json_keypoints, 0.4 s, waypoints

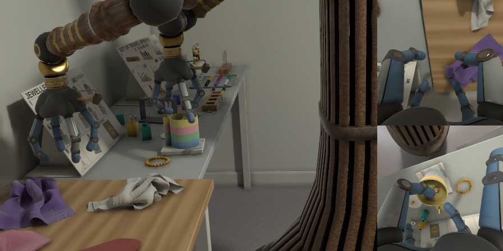R 440 52 135, 0 0 -100, 91 41 0, 37, tips 0 -29 163, 139 0 164, 0 28 163, -143 0 161. L 706 348 124, 0 0 -100, -62 79 0, 104, tips 0 62 178, 62 0 179, 0 -62 179, -62 0 178. Base. Camera 174 1620 566, 14 -95 -29, -99 -12 -9
{"right": {"points": [440.2, 52.3, 254.9, 414.0, 40.7, 134.9, 466.2, 64.0, 134.9], "thumb": [0.0, -28.8, 163.1], "index": [138.7, 0.1, 164.0], "middle": [0.0, 28.0, 162.9], "ring": [-142.5, 0.0, 160.7]}, "left": {"points": [705.6, 348.1, 243.6, 667.4, 396.7, 123.6, 743.9, 299.6, 123.6], "thumb": [0.0, 61.7, 178.5], "index": [61.7, 0.0, 178.5], "middle": [0.4, -61.6, 178.6], "ring": [-61.5, -0.2, 178.4]}, "base": [0.0, 0.0, 0.000]}

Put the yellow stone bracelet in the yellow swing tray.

{"right": {"points": [499.4, 116.5, 234.6, 473.3, 104.1, 114.6, 525.2, 129.3, 114.6], "thumb": [0.0, -29.4, 163.2], "index": [145.8, 0.1, 158.2], "middle": [0.0, 28.4, 162.9], "ring": [-145.5, 0.0, 157.7]}, "left": {"points": [705.9, 348.5, 242.9, 667.5, 397.5, 123.0, 744.4, 299.8, 122.9], "thumb": [0.0, 62.3, 178.5], "index": [62.7, 0.0, 178.6], "middle": [0.4, -62.0, 178.6], "ring": [-61.6, -0.2, 178.4]}}
